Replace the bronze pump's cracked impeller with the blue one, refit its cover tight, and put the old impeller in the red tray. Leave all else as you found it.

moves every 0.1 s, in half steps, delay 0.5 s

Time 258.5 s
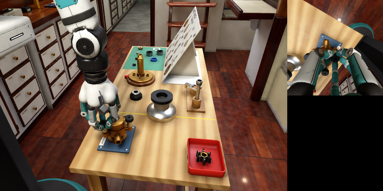C534 R467606374500600500419500558022t500482646i517494646m512516647r488516647l482495646e429448378

R496500501500606500500
R498500501502608499500
R497500499502608499500
R497500499500606500500
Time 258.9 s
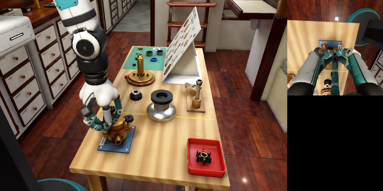C534 R467606374500600500459500591022t500482646i517494646m512515647r489516646l482495646e429449377

R498500501500606500500
R498500501500606500500
R497500499502606499500
R497500499502606499500
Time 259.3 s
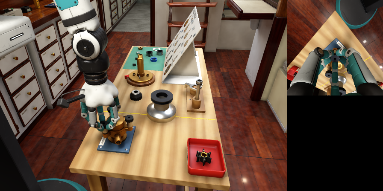C534 R467606374500600500538500593022t500482646i517494646m512515647r489515646l482494646e429449377

R497500499500606500500
R497500499500606500500
R497500499500606500500
R497500499500606500500i490506494m490490493r507489494
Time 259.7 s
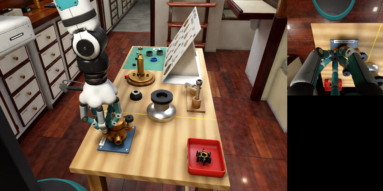C534 R466606374500600500596500527022t500482646i517494646m512515647r489516646l482494646e429449377

R497500499500606500500
R497500499500606500500
R497500497500606500500
R497498497500606500500
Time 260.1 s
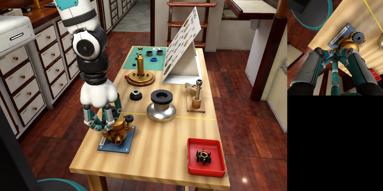C534 R467606374500600500591500459022t500482646i517494646m512515647r489516646l482494646e430449378

R496498499500606500500
R495500497500606500500
R495500497500604500500
R496498499500604500500
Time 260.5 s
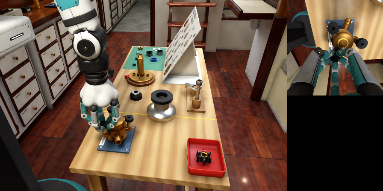C534 R467606375500600500533500406022t500482646i517494646m511516647r488516647l482494646e430449378

R496498499500598500500
R496500499500560500500i490504495m491489493
R496498499500520500500
hold
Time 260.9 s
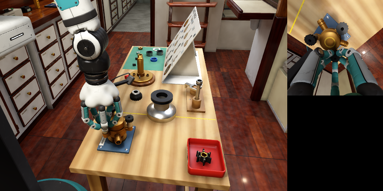C534 R467606374500600500454500411022t500482646i517494646m511516647r488515647l482494646e430449377

R496500499500500500500
hold
hold
R496498499500498500500t500506497i492504496m493492495r505492496l509503496
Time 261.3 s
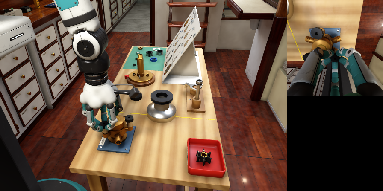C534 R467606374500600500410500457022t500482646i517494646m511516647r488515647l482494646e430449377

R496498499500496500500t500502499i497501498m498497498r502497498l503501498
R496496499500494500500t500499500i501500500m500501500r500501500l499500500
R496496499500486500500
R496496499500450500500m500501500r499501500l499500500
R497496499500414500500t500500499i500500499
R497498499500398500500t500498500i502499500m502502500r498502500l497499500
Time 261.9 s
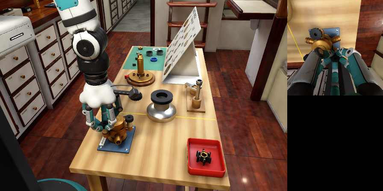C534 R467606374500600500409500459022t500482646i517494646m512516647r488515647l482494646e429449377

R497498499500396500500t500495500i504497500m503503500r498504500l495499500
R497498499500396500500t500494500i505498500l496499500
R497498499500396500500t500497500i503499500
R497500499500396500500
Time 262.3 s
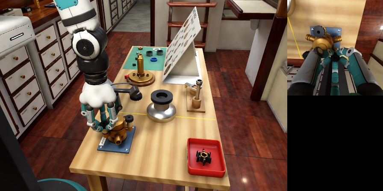C534 R467606374500600500418500443025t500480647i520494647m512517647r488517647l481494646e429448378

R499500498502396499500
R499498498502396499500
R497498499500396500500
R497498499500396500500
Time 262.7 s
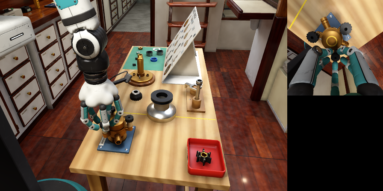C534 R466606374500600500482500402032t500475647i523492647m514519647r486520647l477493646e429448378

R497498499500396500500
R497498499499396498500
R497498499499396498500
R497498499500396500500
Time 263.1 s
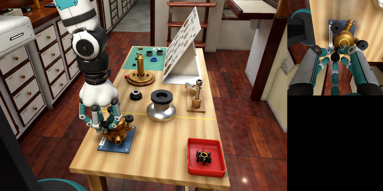C534 R467606374500600500566500425034t500475647i524492647m515520647r485521647l476492647e429449377

R497498499500396500500
R497498499500396500500
R497498499500394500500
R499498498500394500500
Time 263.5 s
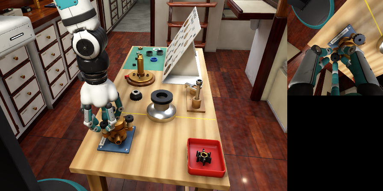C534 R467606375500600500599500485035t500475647i524492647m515520647r485521647l476492647e429448378

R497500499500396500500
R497500499499396498500
R497498499499396498500
R497498499500396500500
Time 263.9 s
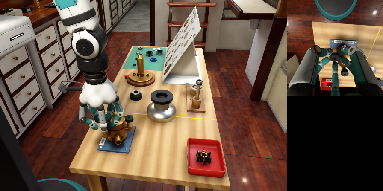C534 R466606375500600500580500560035t500475647i524492647m515520647r485521647l476492647e429448377

R497498499500396500500
R497498497500396500500
R497498497500404500500
R497498499500440500500
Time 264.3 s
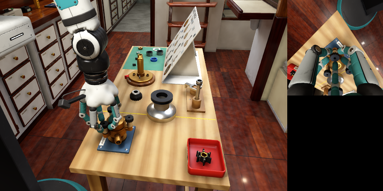C534 R467606375500600500502500600035t500475647i524492647m515520647r485521647l476492647e429448378

hold
hold
hold
Rt500504500i497501500m497496500r502496500l503501500
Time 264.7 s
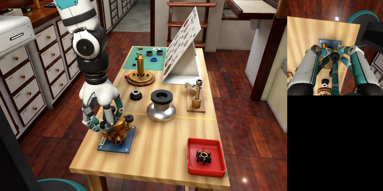C534 R466606374500600500437500578035t500475647i524492647m515520647r485521647l476492647e429449377

Rt500506500i495502500m496495500r503495500l505501500
R497500499499504498500
R497500499499514498500t500506500i495502500m496495499r504495499l505501500
R497500499502548499500t500501500i495502500r504495500l505502500
R497498499502586499500t500502499i499500499m498498499r501499499l501500499
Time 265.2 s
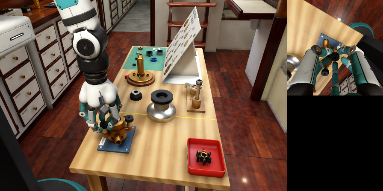C534 R466606374500600500419500558035t500475647i524492647m515520647r485521647l476492647e429449378

R497500499500602500500t500505497i494502497m495495497r503495497l505501497
R497500499501604502500t500509496i490504494m492491494r505491494l510503494
R497498499500604500500t500510495i488505493m491489492r507488493l513504493
R497498499500604500500r507489493l512503494
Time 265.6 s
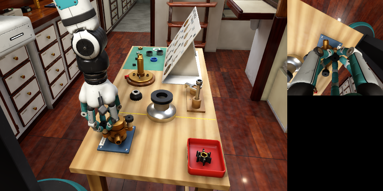C534 R467606374500600500422501562024t500480647i520494647m512516647r488516647l480493647e429448378

R497498499500604500500
R497498499500606500500m493489493
R497498499502604499500
R497498499502604499500
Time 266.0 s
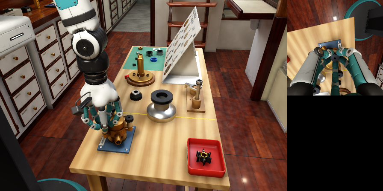C534 R467606374500600500482500598022t500480647i518494647m511515647r489515647l481494646e429449377

R497498499500604500500
R497498499500604500500
R497498499500606500500
R497498499502606499500
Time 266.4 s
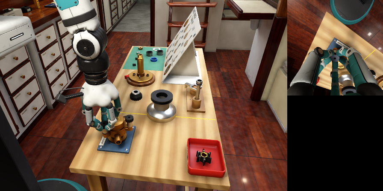C534 R467606374500600500558500581021t500481647i518494646m511515647r489515647l481494646e429449378

R496498499502604499500
R496498499500604500500
R496498499500604500500
R497498499502604499500
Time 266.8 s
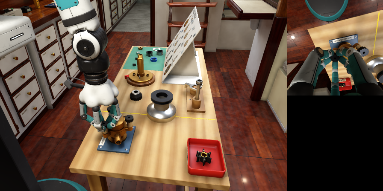C534 R467606374500600500599500516021t500481647i518494646m511515647r489515647l481494646e429449378

R497498499502604499500
R496498499500604500500
R496498499500604500500
R497498499500606500500
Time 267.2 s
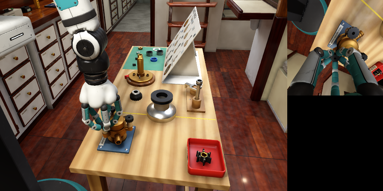C534 R467606374500600500580500440021t500481647i518494646m511515647r489515647l482494646e429449378

R497498499502606499500i490505494m492489493r506488493
R497498499502604499500
R497498499500604500500
R497498499500596500500
